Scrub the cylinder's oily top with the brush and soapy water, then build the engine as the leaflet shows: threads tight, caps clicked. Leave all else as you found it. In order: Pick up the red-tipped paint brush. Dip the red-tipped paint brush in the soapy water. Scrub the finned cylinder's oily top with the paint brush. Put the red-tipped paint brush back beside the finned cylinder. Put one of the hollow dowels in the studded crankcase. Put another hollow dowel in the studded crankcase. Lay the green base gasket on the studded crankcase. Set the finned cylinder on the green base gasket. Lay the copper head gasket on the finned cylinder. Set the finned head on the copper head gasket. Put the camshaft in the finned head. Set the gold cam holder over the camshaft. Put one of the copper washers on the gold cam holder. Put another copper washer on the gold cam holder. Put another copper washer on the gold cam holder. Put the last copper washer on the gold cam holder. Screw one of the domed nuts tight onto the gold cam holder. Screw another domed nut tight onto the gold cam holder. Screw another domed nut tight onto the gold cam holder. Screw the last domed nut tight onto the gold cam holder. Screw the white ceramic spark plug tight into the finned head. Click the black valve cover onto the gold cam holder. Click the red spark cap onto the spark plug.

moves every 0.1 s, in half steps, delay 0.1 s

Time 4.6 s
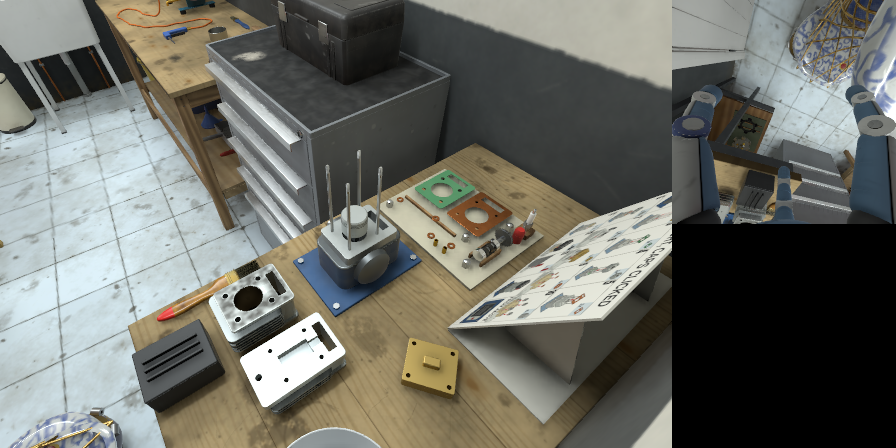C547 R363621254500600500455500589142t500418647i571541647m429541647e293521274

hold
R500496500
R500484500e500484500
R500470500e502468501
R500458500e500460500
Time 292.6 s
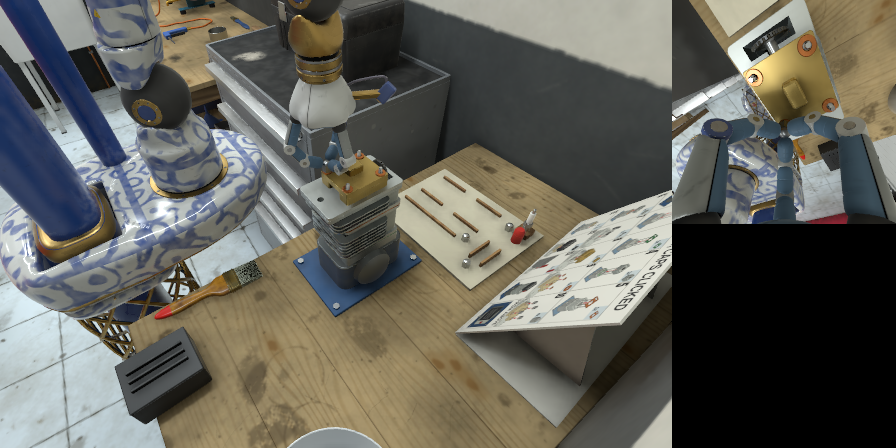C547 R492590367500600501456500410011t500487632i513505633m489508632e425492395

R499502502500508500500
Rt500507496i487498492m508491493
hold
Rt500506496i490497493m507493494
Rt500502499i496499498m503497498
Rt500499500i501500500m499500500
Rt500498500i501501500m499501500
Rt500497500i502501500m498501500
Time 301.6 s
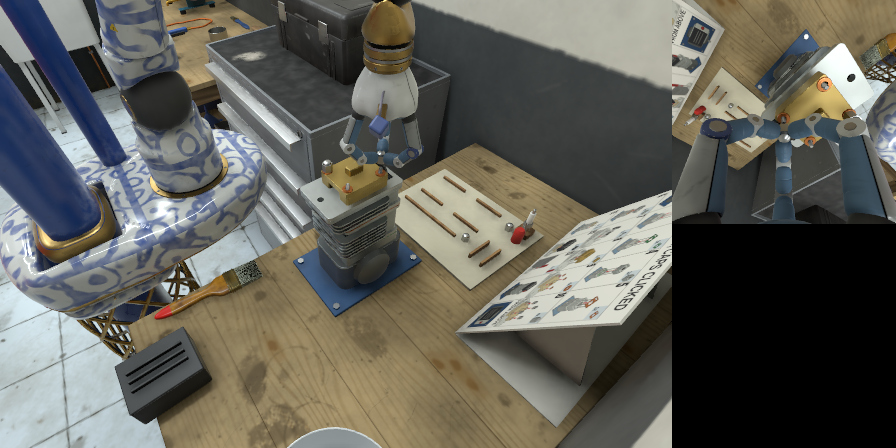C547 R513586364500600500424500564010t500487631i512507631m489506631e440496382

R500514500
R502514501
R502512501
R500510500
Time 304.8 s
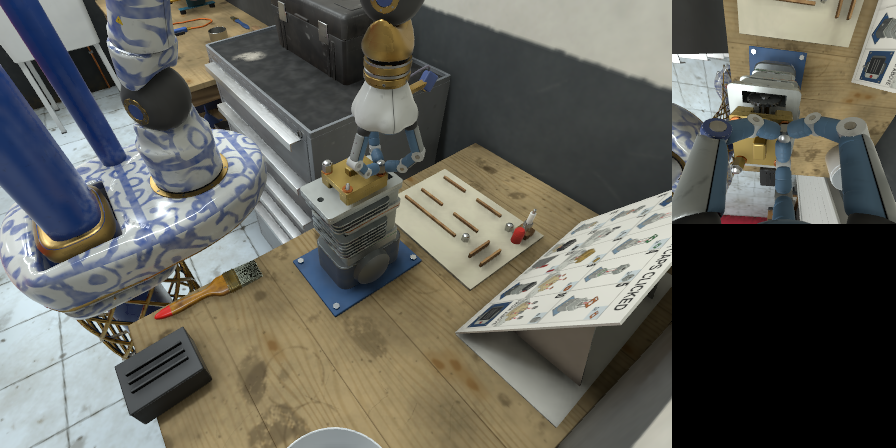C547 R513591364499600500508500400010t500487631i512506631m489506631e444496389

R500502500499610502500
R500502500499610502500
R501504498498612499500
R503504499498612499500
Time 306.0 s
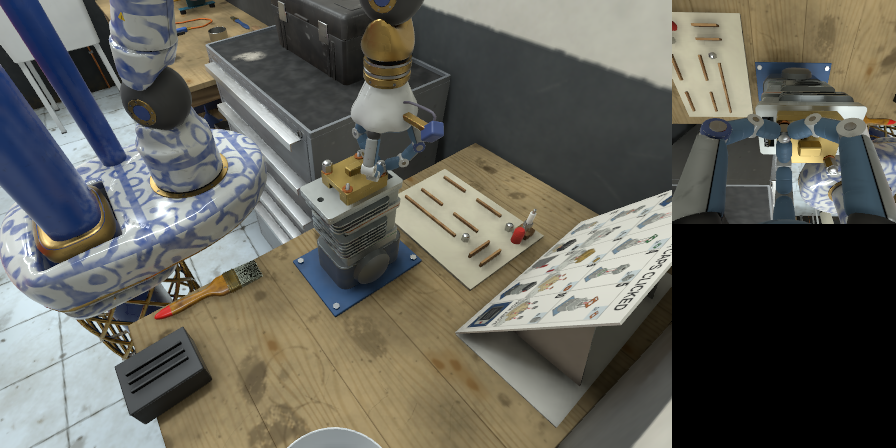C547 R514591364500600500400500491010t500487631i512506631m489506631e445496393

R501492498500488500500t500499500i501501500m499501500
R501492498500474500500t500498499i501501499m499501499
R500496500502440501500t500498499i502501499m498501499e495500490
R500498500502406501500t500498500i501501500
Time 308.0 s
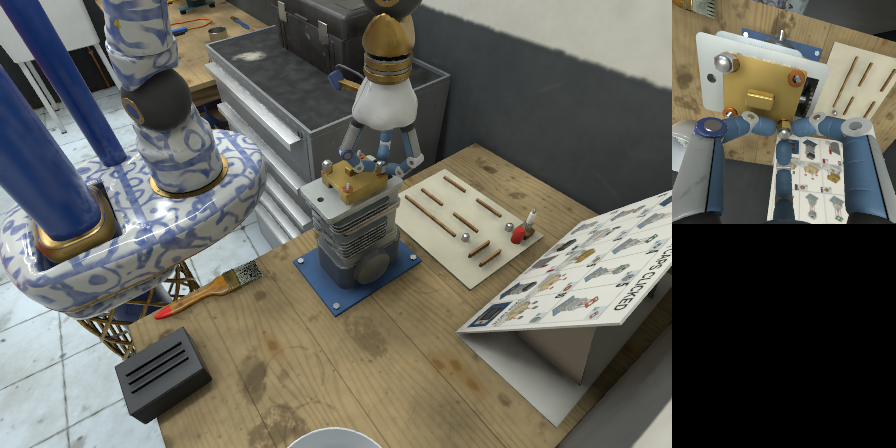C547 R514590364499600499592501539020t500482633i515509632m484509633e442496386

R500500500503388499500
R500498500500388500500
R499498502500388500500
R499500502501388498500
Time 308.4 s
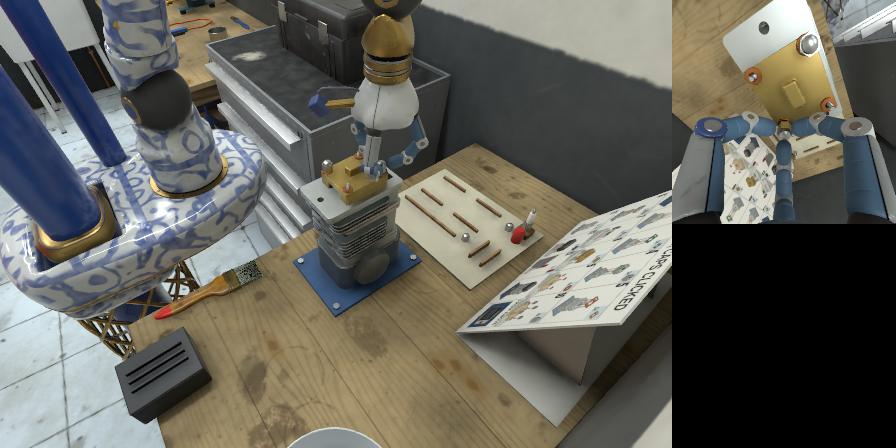C547 R514590364500600500530500595020t500482633i515509632m484509633e442496385

R500500500501388498500
R500500500500396500500e497502486
R502500501500434500500
hold
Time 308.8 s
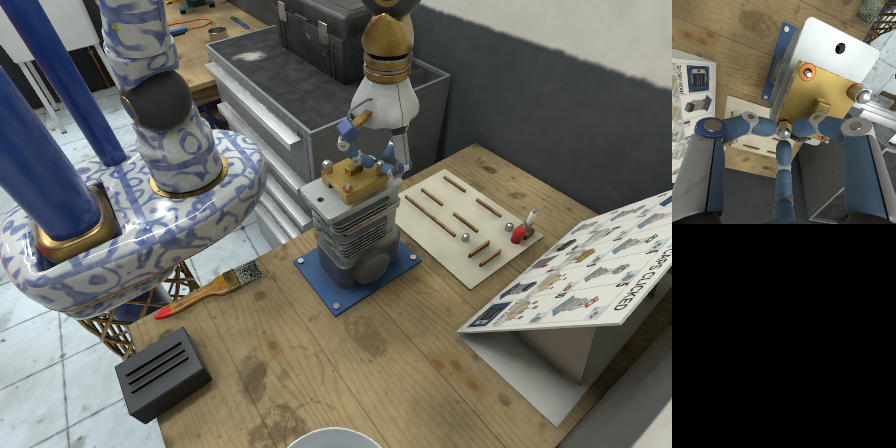C547 R514590364500600500450500587020t500482633i515509632m484509633e441497383

hold
hold
R500500500500502500500t500503500i498499500m503499500
R500500500500504500500t500505500i496498500m505498500
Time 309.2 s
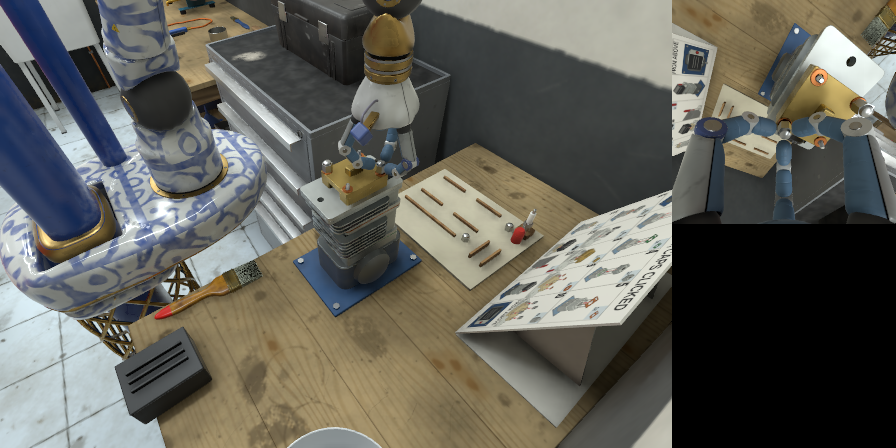C547 R514590364500600500442500581020t500482633i515509632m484509633e441497382

R500500500500508500500t500505500m505497500
R500500500500520500500t500504500i496497500m505497500
R500500500500556500500t500504500i501500500m505497500
R500500500500592500500t500501499i498499498m502498498
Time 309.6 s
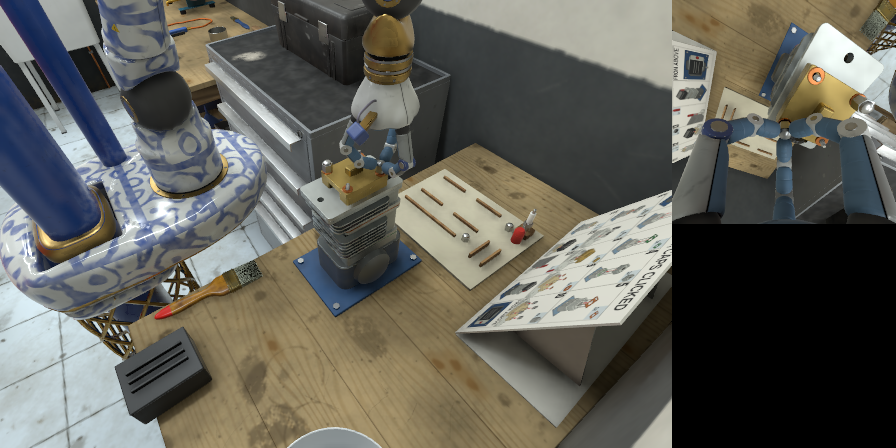C547 R514590364500600500448500586012t500487633i513507633m488507633e441497383

R498500499499610502500t500503497i494497496m505496495
R498500499499614502500t500505495i490495493m508495492
R500500500499612502500
R500500500500612500500i492496495
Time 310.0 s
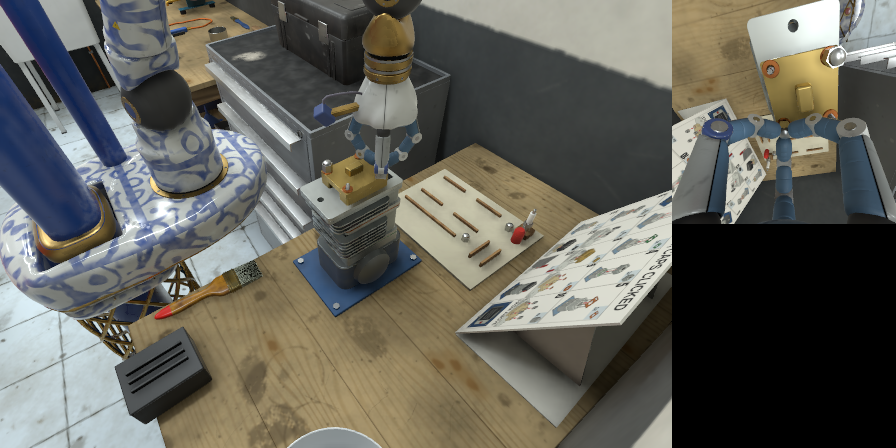C547 R514590364500600500523500597010t500487632i512507632m489506632e442496385

R500500500498614499500m508496494
R498500499499614502500
R500500500499612502500i492495495
R500500500499612502500
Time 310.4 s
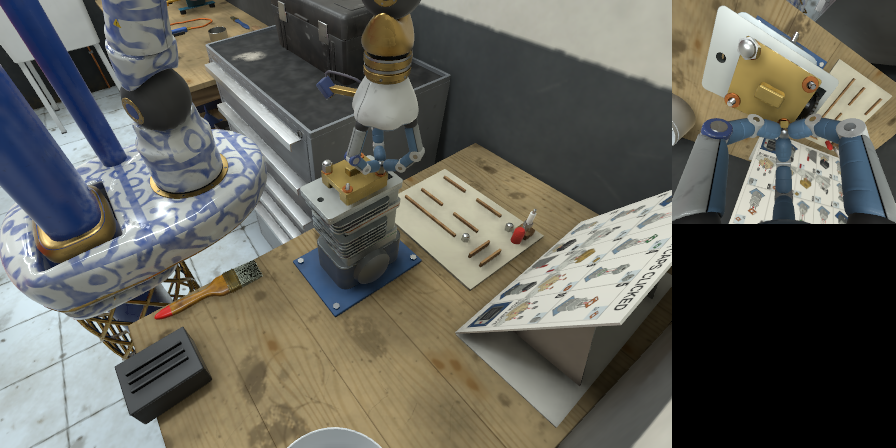C547 R514590364500600500589501546010t500487632i511507632m489506632e442496387

R500500500498614499500e500500500
R500500500498614499500
R500502500500612500500
R500502500500612500500
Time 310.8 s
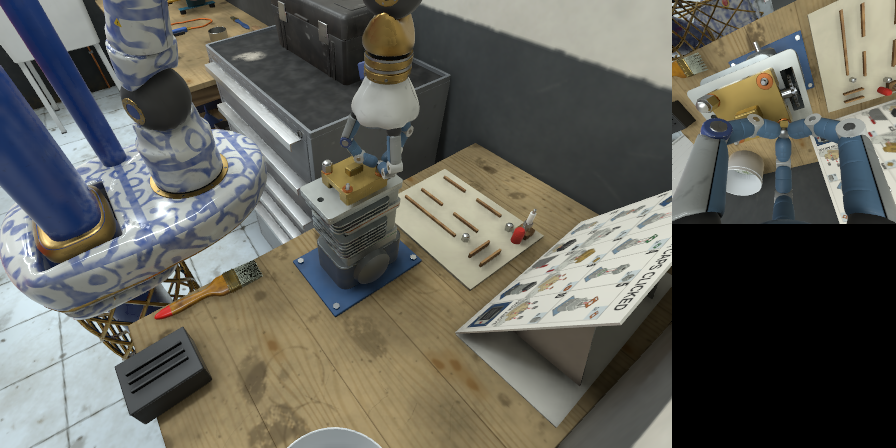C547 R513590364499600499593500463009t500487632i511507632m489505632e443496387

R500502500499614502500
R500502500499614502500
R500502500498612499500
R500500500498612499500
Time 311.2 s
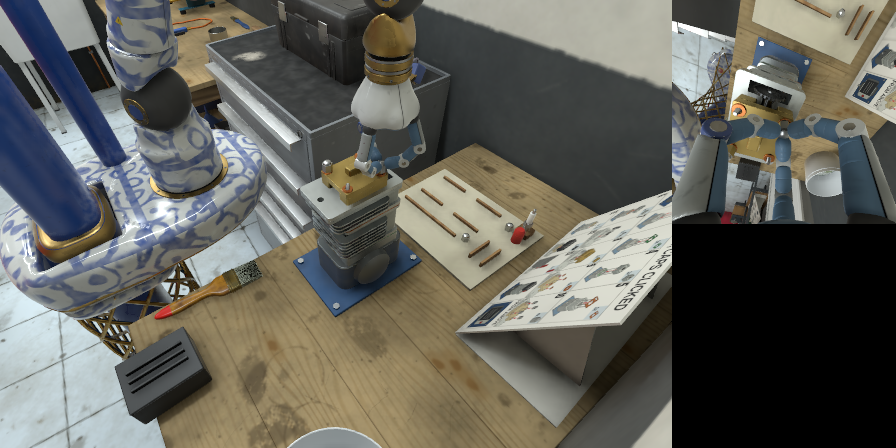C547 R513590364499600500532501405009t500487632i511507632m489505632e444496389

R502500501500614500500
R502502501500614500500
R502502501497612501500
R502500501499612502500
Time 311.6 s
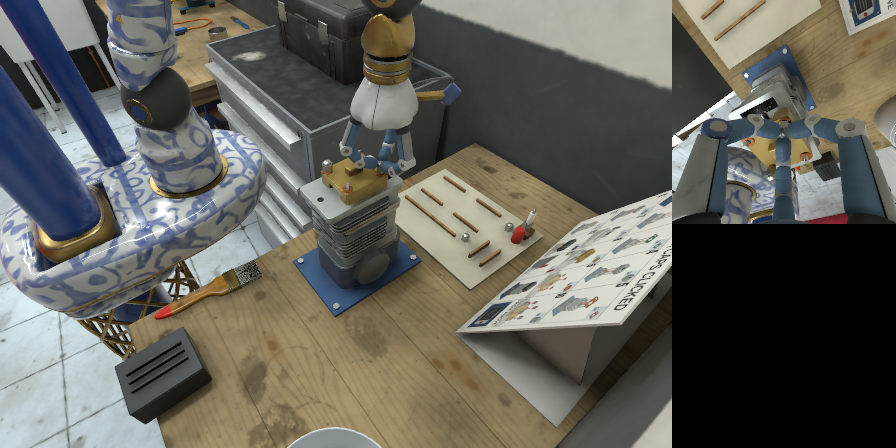C547 R513590364500600501449500414009t500487632i511507632m489505632e444496391

R503500499500614500500e500500500
R503500499498606499500
R501500498497564501500
R501500498500522500500
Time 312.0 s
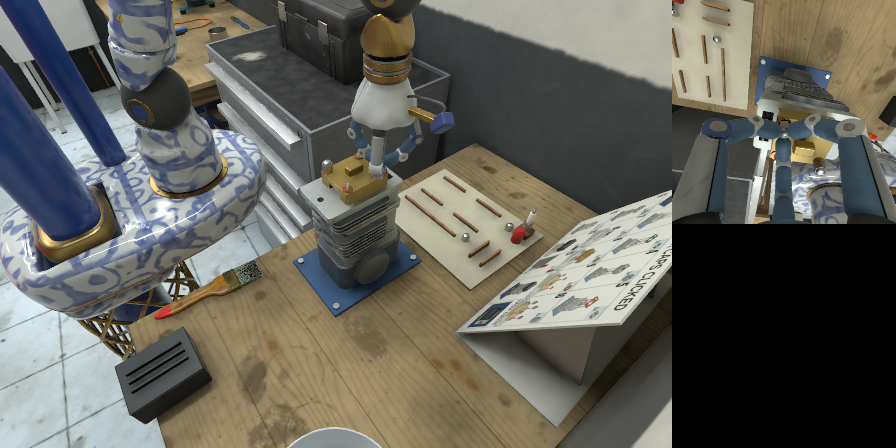C547 R513590364500600501402500480009t500487632i511507632m489506632e444496392

hold
hold
Rt500504497i495496496m507498496
R501500498500496500500t500501499i498498499m502499499
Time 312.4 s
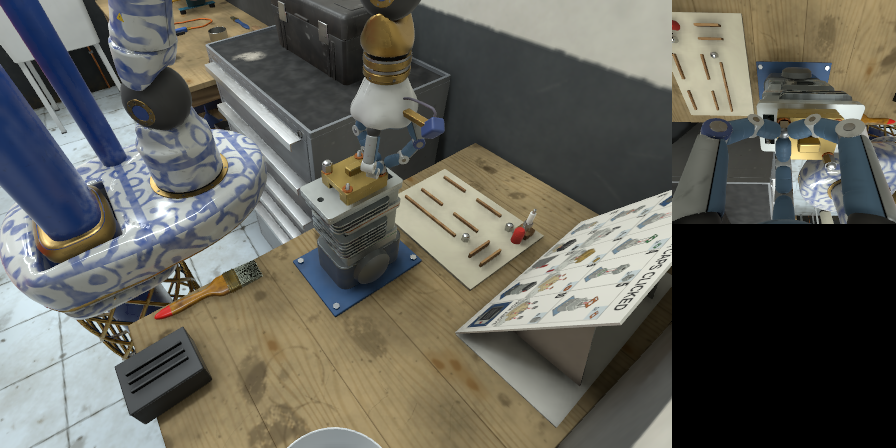C547 R513590364500600501400500490009t500487632i511507632m489506632e444496392

R501500498500488500500t500499500i501500500m499500500
R501502498500474500500t500498500i501501500m499501500
R500502500500438500500t500497500i502501500m498501500
R500500500500404500500t500497500i503502500m498502500
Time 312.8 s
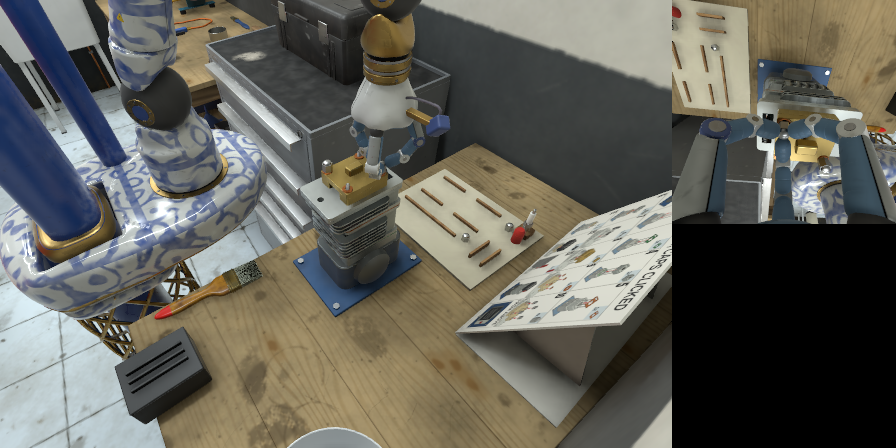C547 R514590364500600501403500475012t500486632i512507632m488506632e444496392

R500500500500390500500t500497500i504502500m497502500
R500500500500388500500m498502500
R500500500502388501500i501501500m498502500
R500500500502388501500i501500500
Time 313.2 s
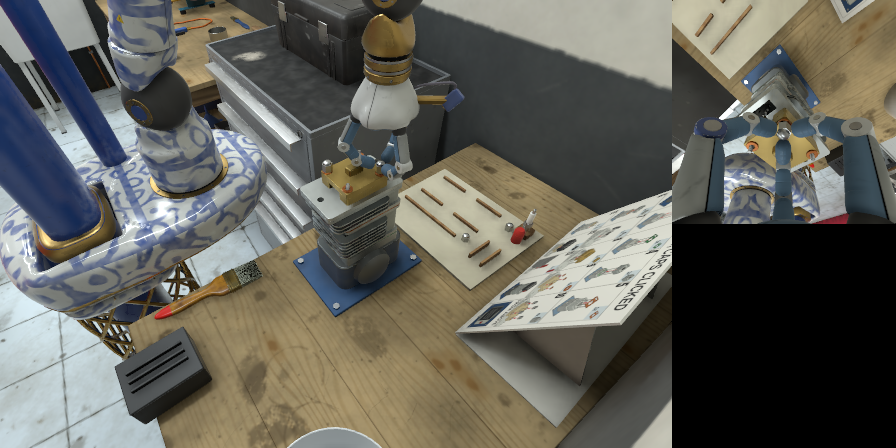C547 R514590364499600500453500412019t500483632i515509632m485508632e444496391

R500500500503388499500t500499501i500500501
R500500500503386499500
R498500499500388500500
R500500500500388500500
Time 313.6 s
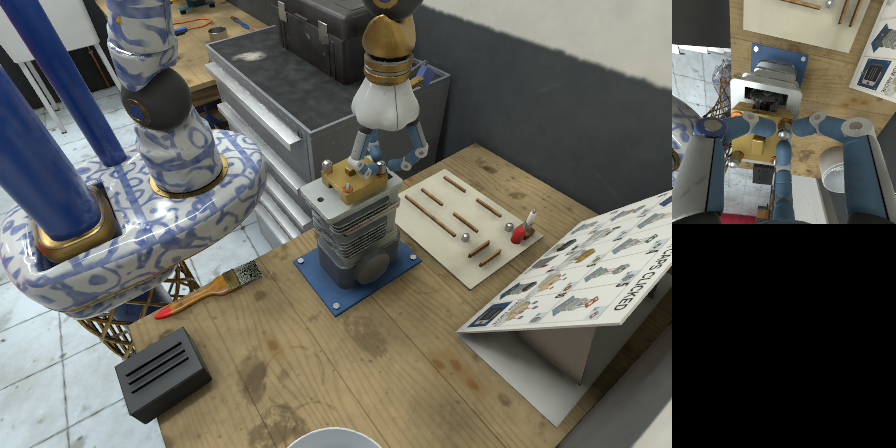C547 R513590364499600500546500411021t500482633i516509633m484509632e444496389

R500498500503388499500e496500488
R501500498503388499500
R501500498500388500500
R501500503500388500500
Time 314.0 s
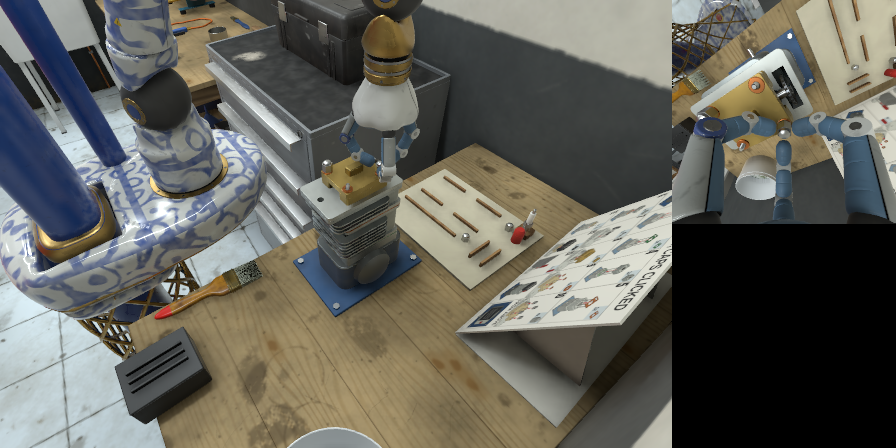C547 R513590364499600500594501466021t500482633i516509633m484509632e443496388

R500500500500388500500
R500500500501388498500
R500500500503388499500
R500498500502388501500
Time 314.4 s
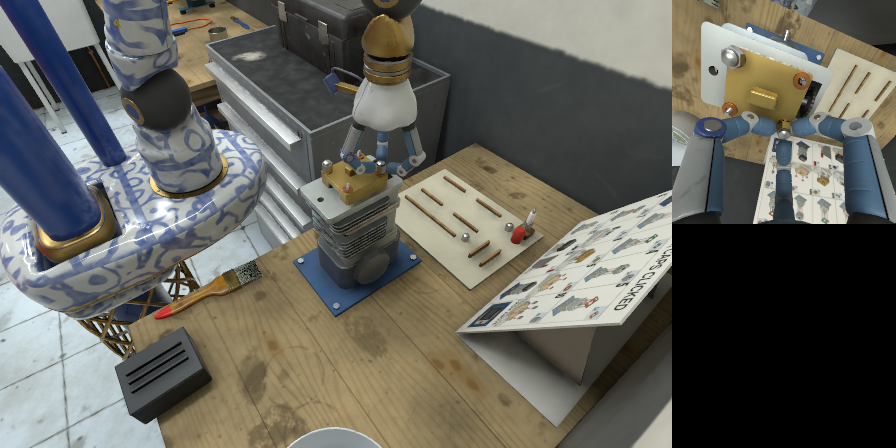C547 R514590364500600500582500558021t500482633i516509633m484509632e442496386

R502498501500388500500
R500500500500388500500
R500500500501388498500e495500485
R500500500501386498500
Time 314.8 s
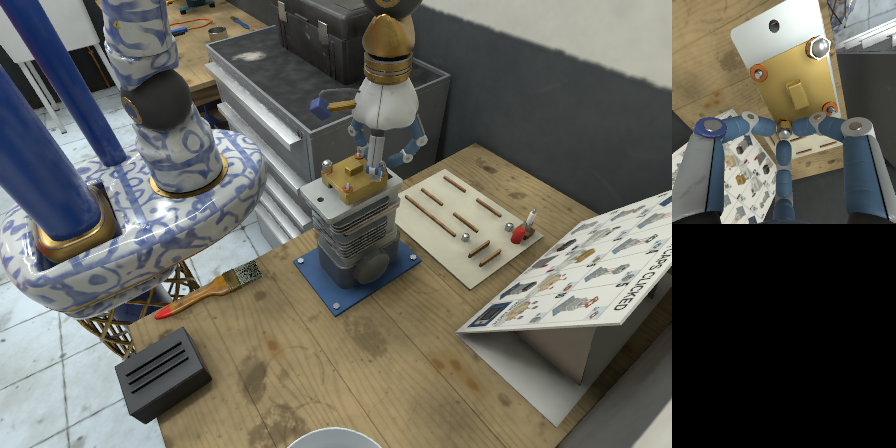C547 R514590364500600500510500600021t500482633i516509633m484509632e442496384

R500500500500388500500
R501500503500396500500
R500500500500436500500
R498500499500478500500
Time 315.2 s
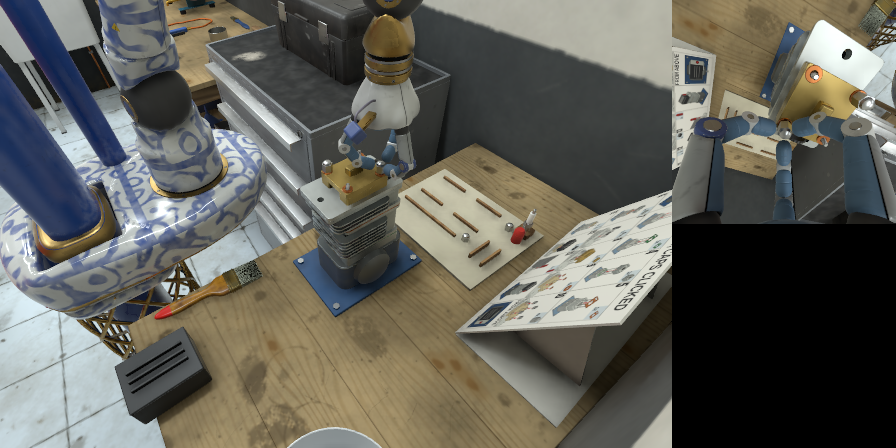C547 R514590364500600500445500583021t500482633i516509633m484509632e441496383

hold
hold
Rt500503500i498498500m502499500
R500498500500504500500t500505500i496497500m504498500
R500498500500510500500t500505500i496497500
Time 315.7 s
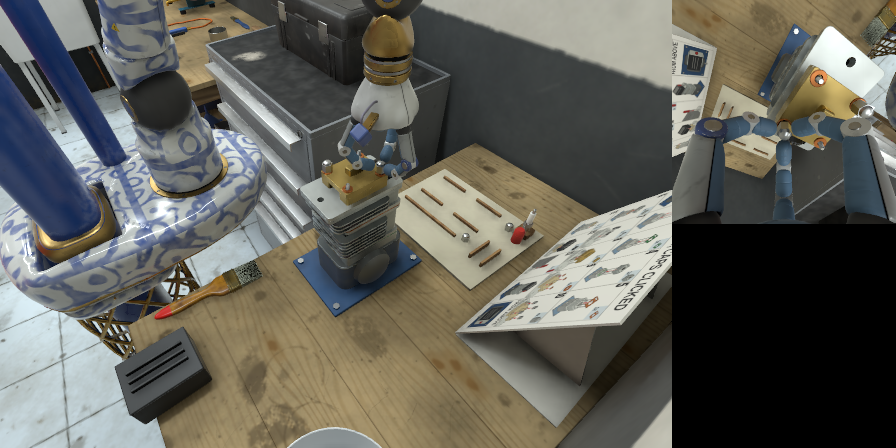C547 R514590364500600500442500581018t500483633i515509633m485509632e441496382

R500500500500520500500t500504500i495497500m504498500
R500500500500556500500t500504500i499500499m504498500
R500500500500592500500t500499500i500500499m502499500
R500502500500608500500t500502498i495498497m503498498
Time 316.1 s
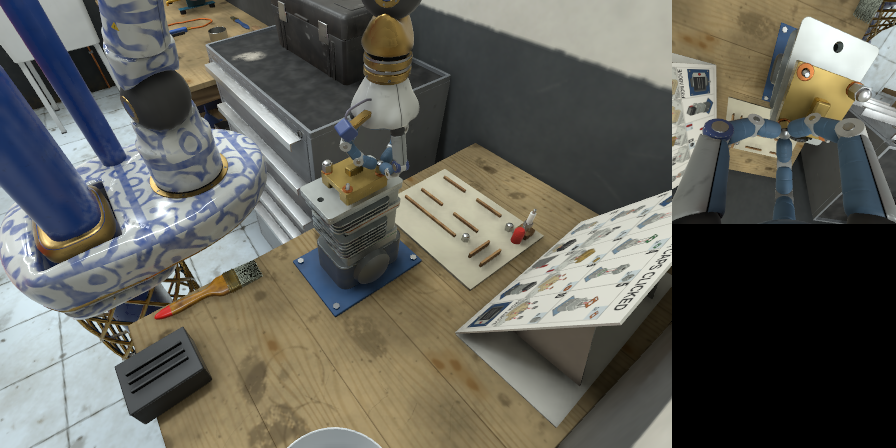C547 R514590364500600500470500595011t500487633i512507633m488507633e441496383

R500502500499612502500t500503497i493497496m504497496
R500500500499614502500i494497497
R500500500499614502500
R500500500498614499500
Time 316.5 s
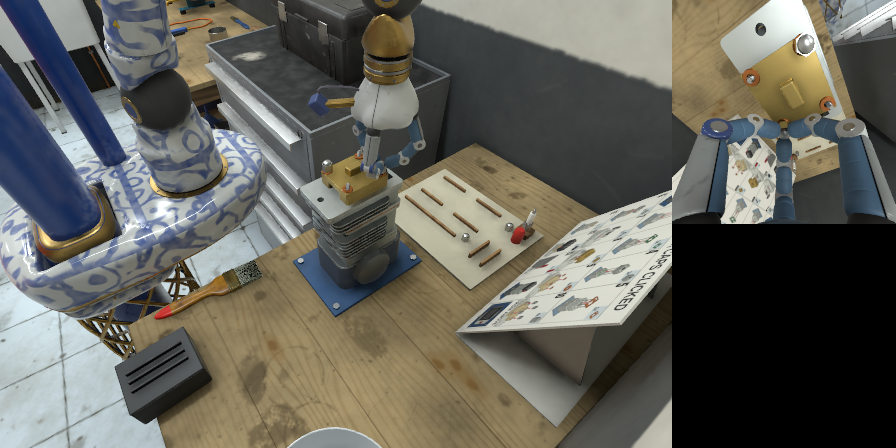C547 R514590364500600500552500585010t500487632i512507633m489506632e442496385

R501500498498614499500t500504497i494496496m505497496
R501500498499612502500e503502499
R501500498499612502500t500505497i492495495m506496496
R500500500500614500500m507496495
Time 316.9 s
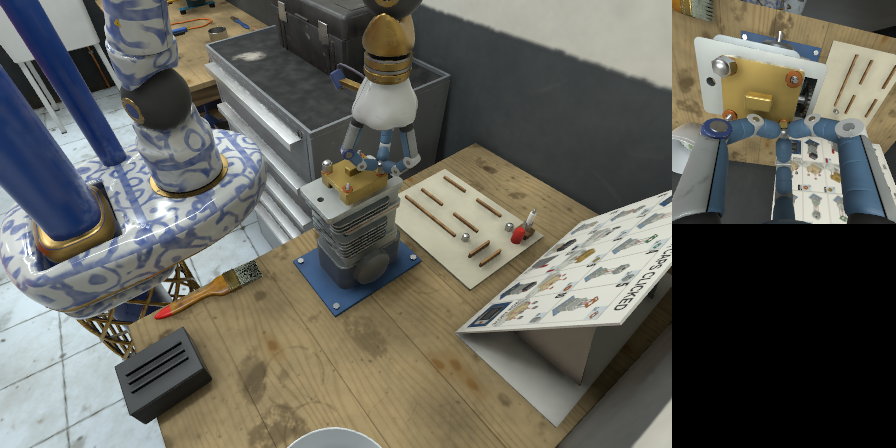C547 R514590364499600499599501516010t500487632i511507633m489506632e443496387

R500502500500614500500t500506496i491494494m508496495
R498502499500612500500
R498502499497612501500
R498502499499614502500
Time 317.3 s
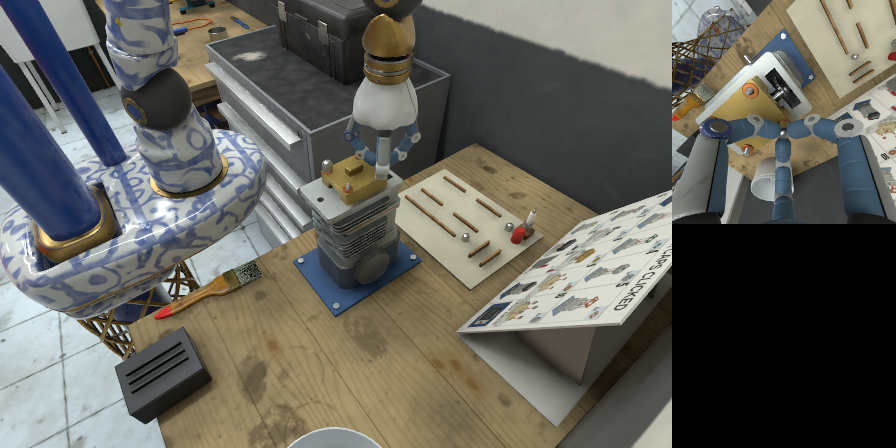C547 R514590364499600500576501435009t500487632i511506632m489506632e443496388

R500502500500614500500
R500502500498612499500
R500502500497612501500
R500502500499612502500
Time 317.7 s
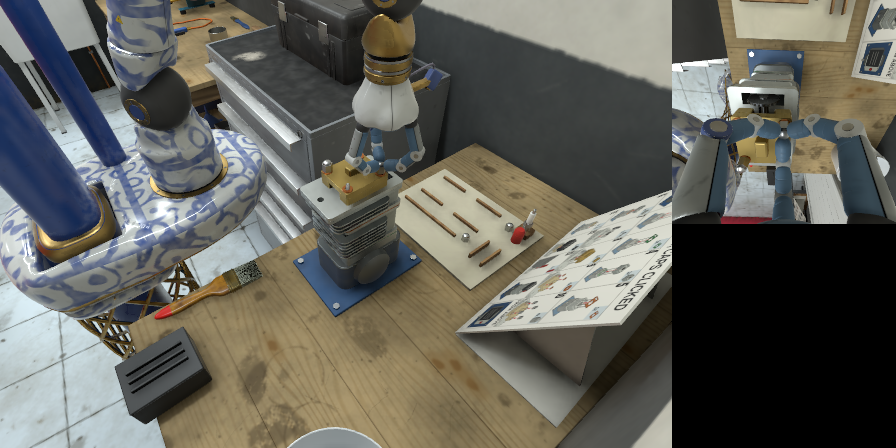C547 R514590364499600500501500400009t500487632i511506632m489505632e444496390

R500502500500612500500e500500500
R500502500498614499500
R500502500498614499500
R500502500500614500500
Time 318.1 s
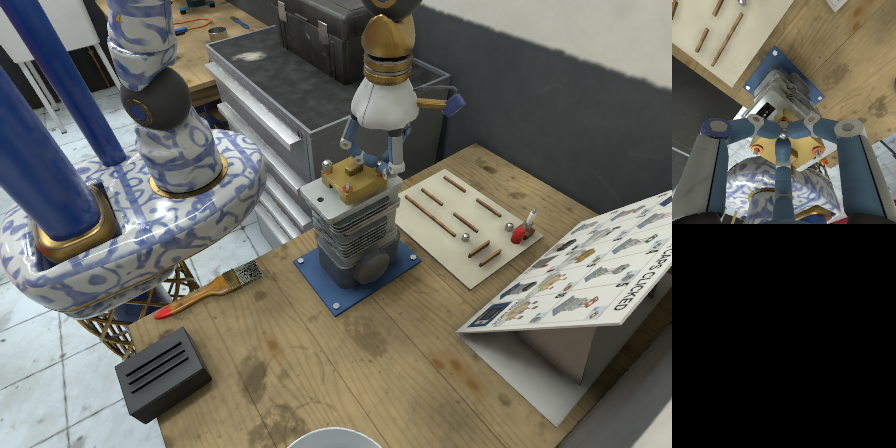C547 R514590364500600500424500434009t500487632i511506632m488506632e444496391

R500502500500604500500i493493494m509497494
R502500501499564502500
R502500501499524502500
R500502500500504500500
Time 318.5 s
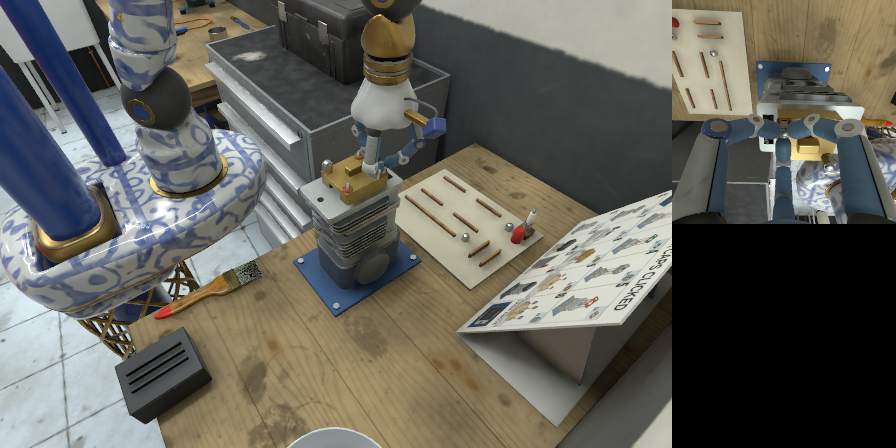C547 R514590364499600501401500490009t500487632i511506632m489506632e445496392

hold
hold
R500500500500498500500t500505498i494494496m507498496
R500500500500496500500t500502499i498498499m502499499
R500502500500488500500t500499500i501500500m499500500
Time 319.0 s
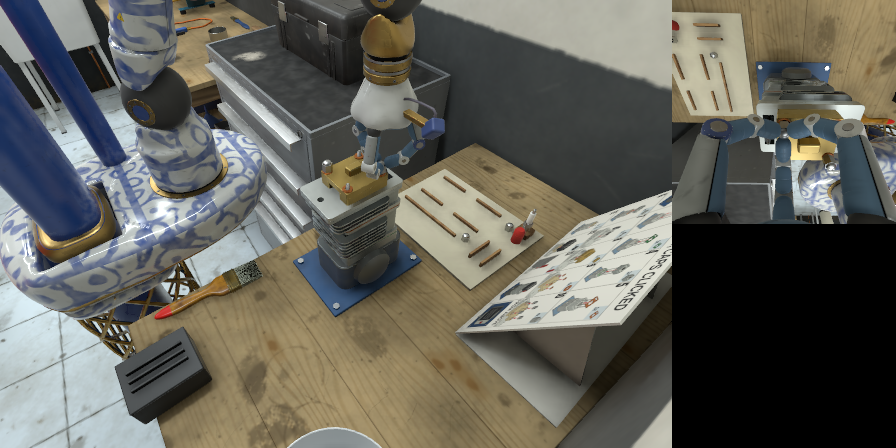C547 R514590364500600501400500490009t500487632i511506633m489506632e444496392

R500502500500474500500t500498500i501501500m499501500
R500502500500438500500t500497500i502501500m498501500
R500502500500404500500t500497500i503501500m497502500
R500500500500390500500t500496500i504502500m496502500
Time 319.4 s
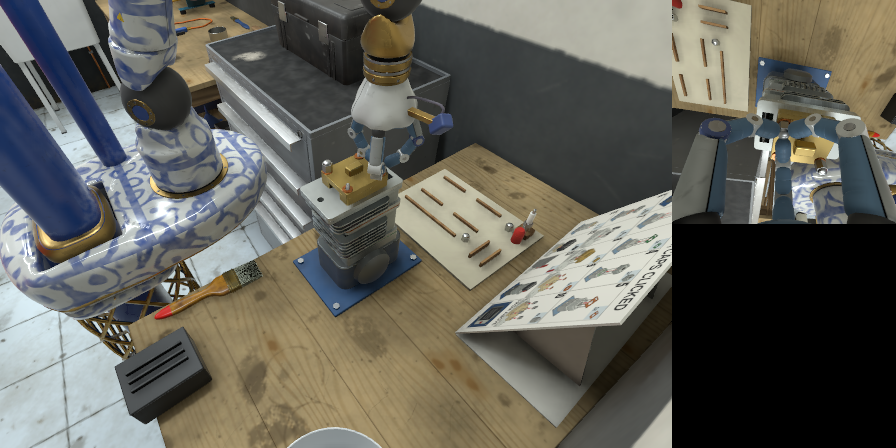C547 R513590364500600500406500466012t500485632i512507633m487506632e444496392

R500500500502388501500m497502500
R500500500502388501500t500499500m499501500
R500500500503388499500
R500498500503388499500m500501500
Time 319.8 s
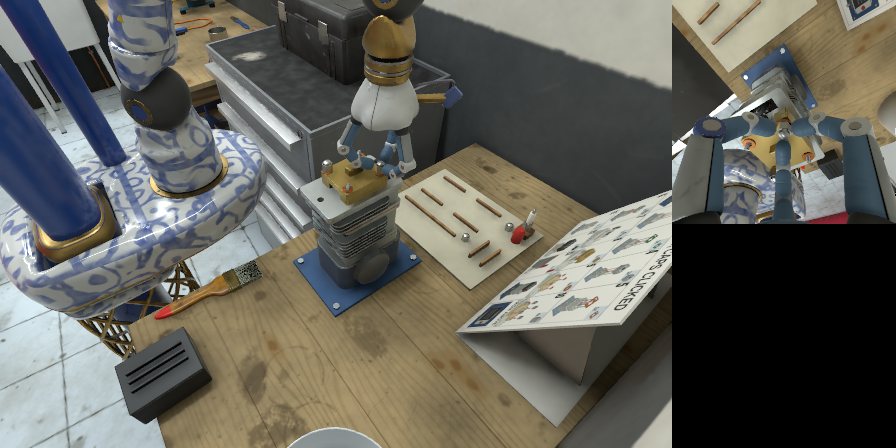C547 R513590364499600500463500407020t500482632i516509633m484508632e444496391

R500498500500388500500t500499501m500501501e494500487
R500500500500388500500
R499500497503388499500
R500500500503388499500
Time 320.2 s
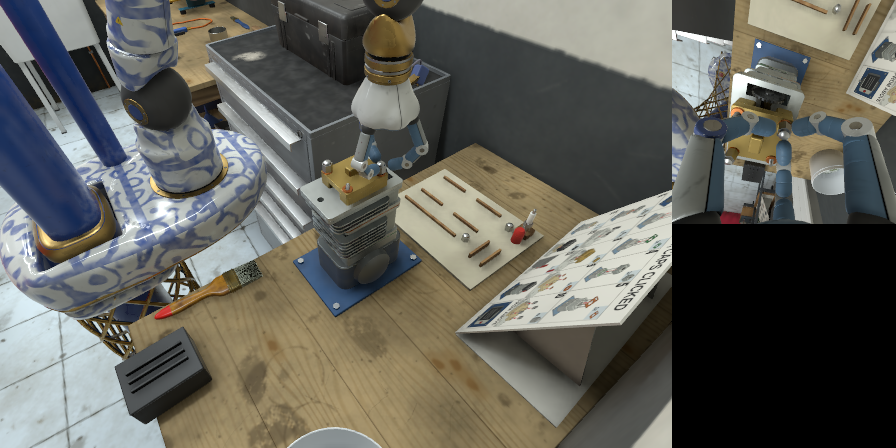C547 R513590364499600500546500411021t500482633i516509633m484509633e443496389

R500500500500388500500
R500500500500388500500
R502500501502388501500
R501500498502388501500
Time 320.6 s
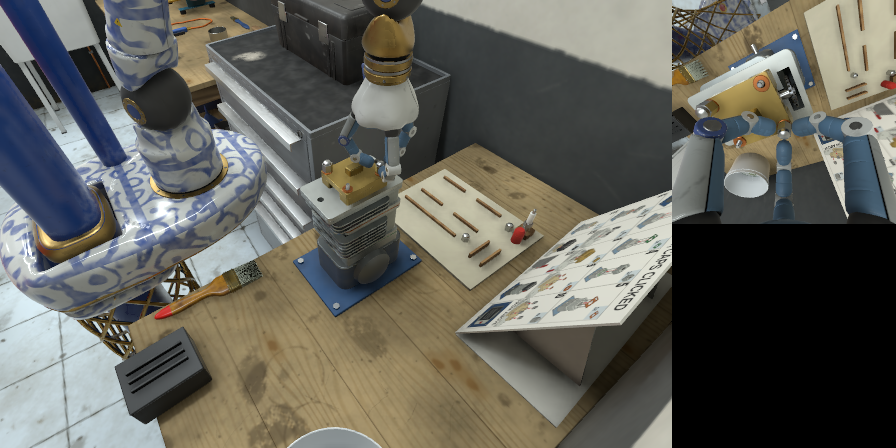C547 R513590364499600500597501477021t500482633i516509633m484509633e443496387

R500500500501388498500
R499500502501388498500
R500500500500388500500
R503500499500388500500
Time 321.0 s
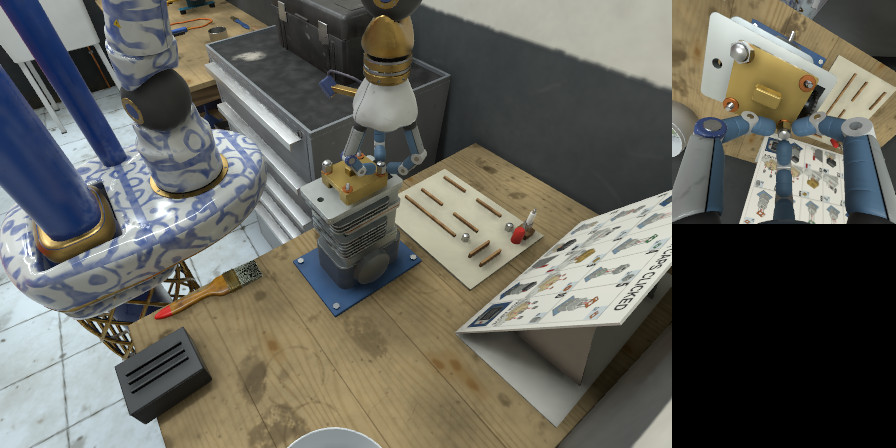C547 R513590364500600499582501558021t500481633i516509633m484509633e442496386

R502500501503388499500
R499500502503386499500
R500500500500386500500e494500487
R500498500500388500500
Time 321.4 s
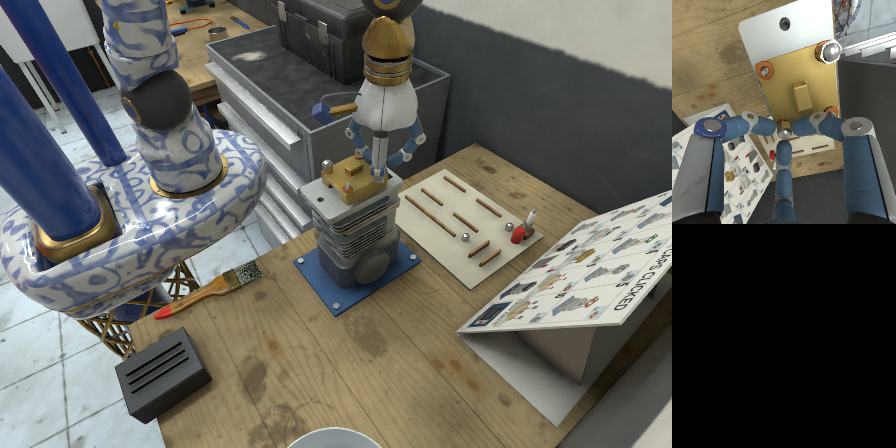C547 R514590364500600500498500600021t500481633i516509633m484509633e442497384

R500498500501396498500
R500500500501436498500
R499500502500478500500
R500500500
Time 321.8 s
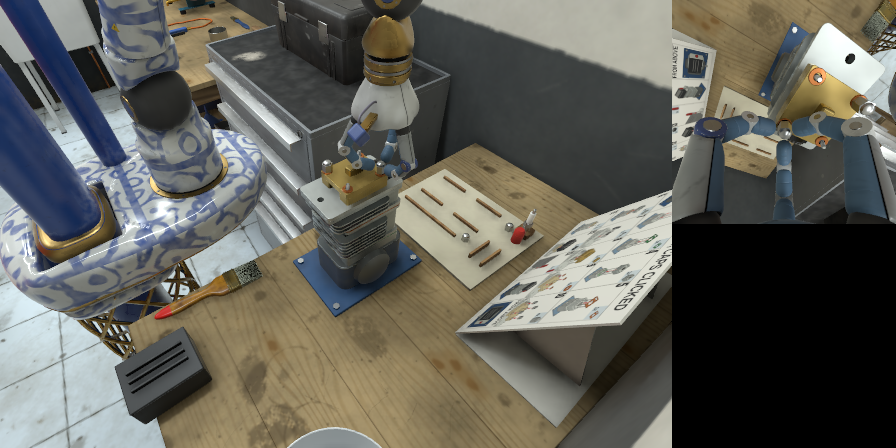C547 R514590364500600500443500582021t500481633i516509633m484509633e441497382

hold
Rt500503500i498499500m503498500
R500500500500502500500t500505500i496497500m505497500
R500500500500504500500t500505500i496497500
R500498500500508500500t500505500i496497500m505497500
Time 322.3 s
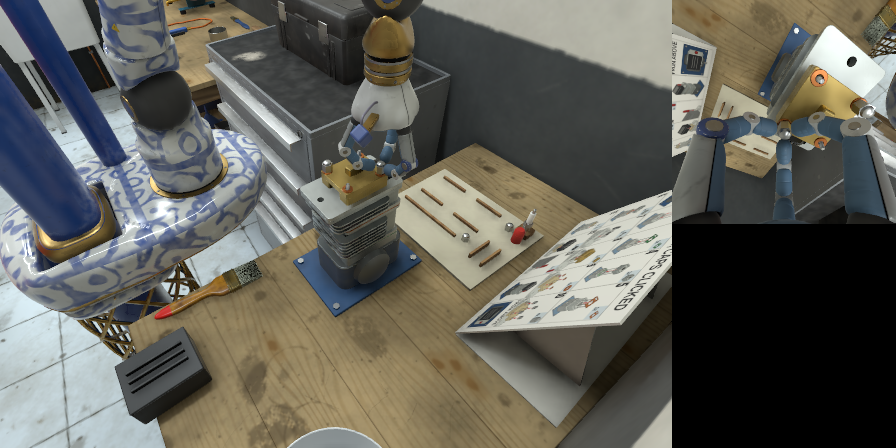C547 R514590364500600500442500581017t500484633i514508633m486508633e441497382

R500498500500520500500t500505500i500500499m505497500
R500500500500556500500t500501499i497499498m502499498
R500502500500594500500t500502497i494497496m505497495
R498502499499610502500t500505495i491495494m508495493
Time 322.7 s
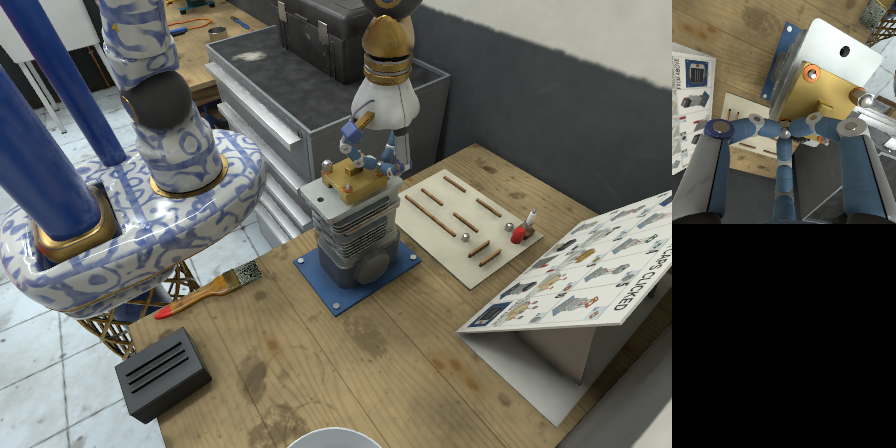C547 R514590364500600500461500592011t500487634i513507633m489507634e441496383

R500500500499612502500t500506495i490495494m508494493
R500500500499612502500m508495494
R500500500497612501500i492495494
R500500500497614501500m509496494
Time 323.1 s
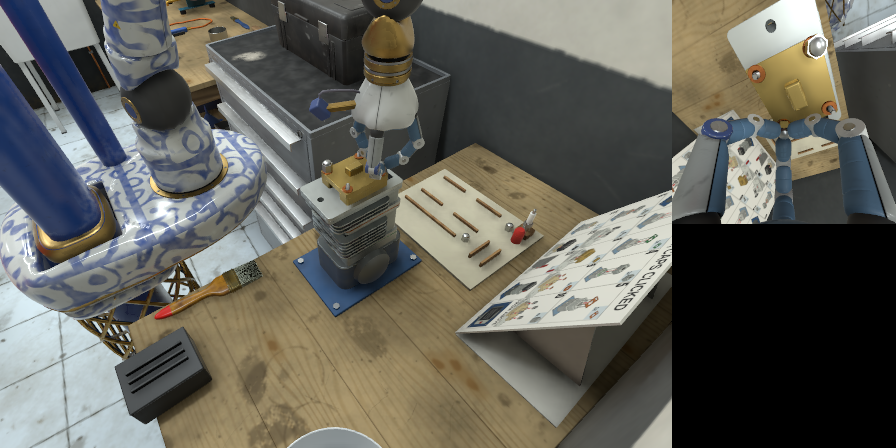C547 R514590364500600500543500590009t500487632i511507632m489505632e442496385

R498500499500614500500e500500500
R498500499500612500500
R500500500500612500500
R500500500499614502500
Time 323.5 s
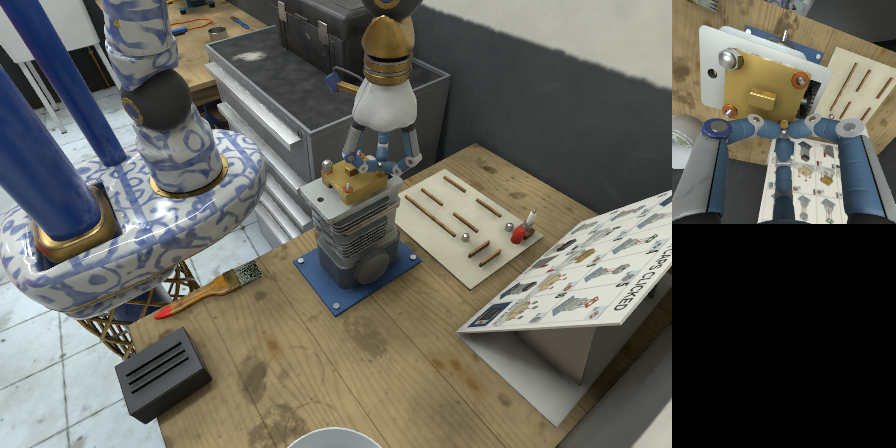C547 R514590364499600500596501526009t500488632i511507632m489506632e442496386

R500500500499614502500
R500500500498612499500
R500500500498612499500
R500500500500614500500
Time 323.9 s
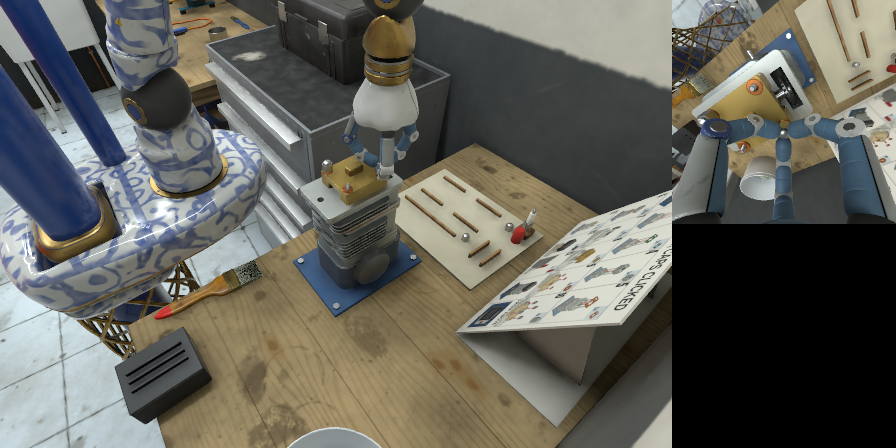C547 R513590364499600500583501444009t500487632i511507632m489506632e443496388

R500500500499614502500
R500500500499612502500
R500500500498612499500
R502500501498612499500
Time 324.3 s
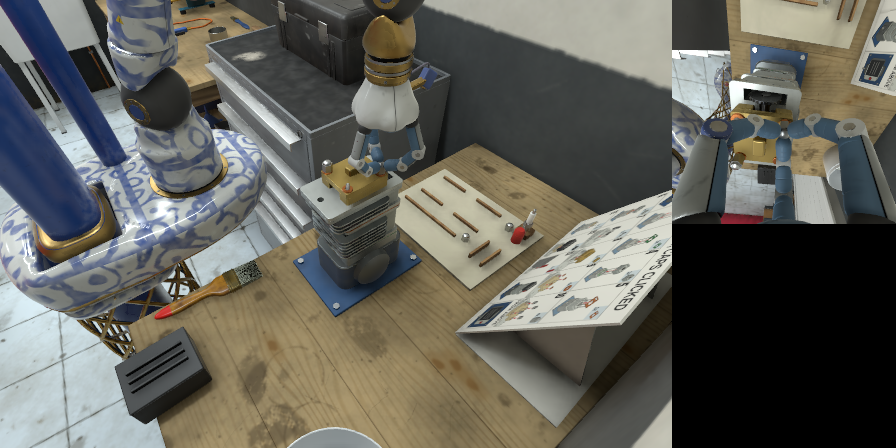C547 R513590364499600501511501401009t500487632i511507632m489506632e444496390

R502500501499612502500e500500500
R502500501499614502500
R503500499498614499500
R503500499498612499500
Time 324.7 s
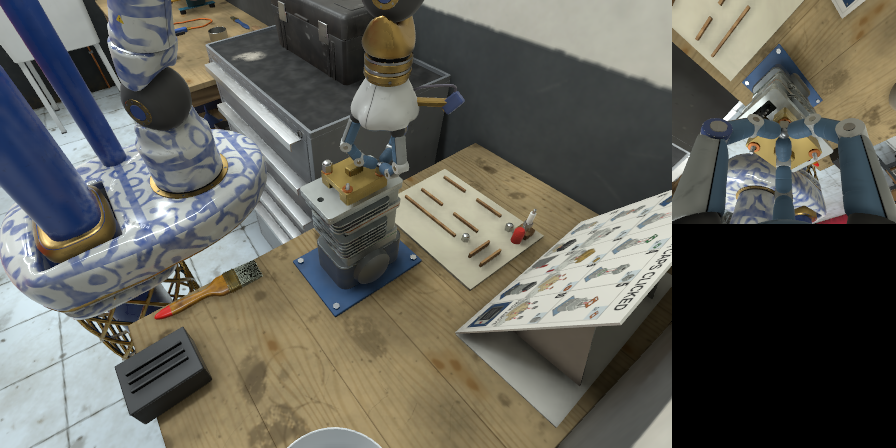C547 R513590364499600501432500427009t500487632i511507632m489506632e444496391

R501500498500604500500
R501500498500566500500
hold
hold
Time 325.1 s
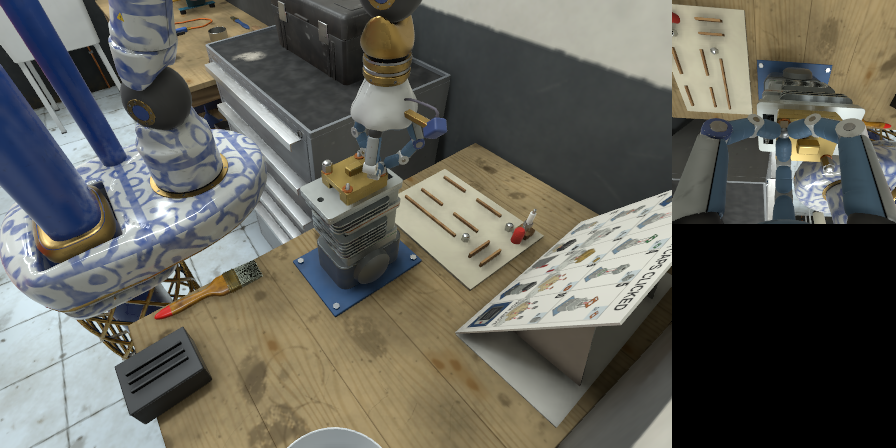C547 R513590364500600501401500488009t500487632i511507632m489506632e444496392

R501500498499500502500
Rt500505497i493494495
hold
Rt500504498i495495496m507497495
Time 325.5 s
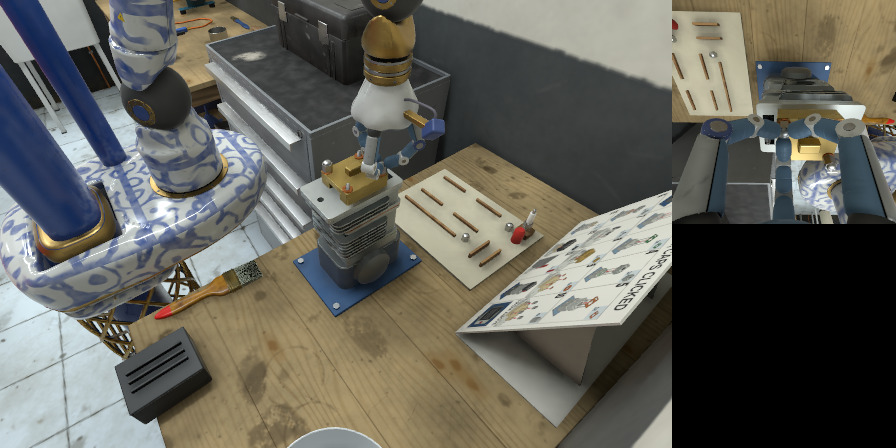C547 R513590364499600501400499490009t500487632i511507632m489506632e445496392

Rt500501499i498498498m503499498
R501500498500496500500t500499500i500501500m499500500
R501500498500488500500i501501500m499501500
R500502500500474500500t500497500i502502500m498501500
R500502500500440500500t500497500i503502500m498502500
R500500500501408498500t500496500i504502500m497502500
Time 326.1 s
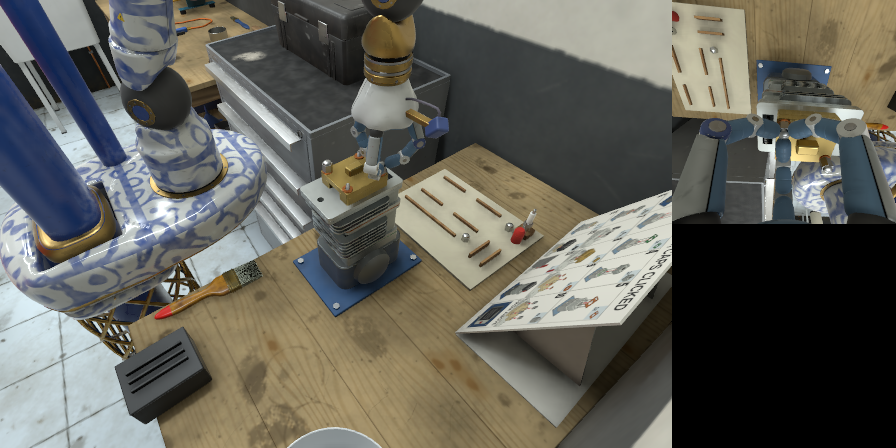C547 R514590364499600500402499481012t500486632i512507632m488506632e445496392

R500500500503396499500i502501500m497502500
R500500500502394501500t500499500
R500500500500392500500i501500500
R500500500501392498500m499501500
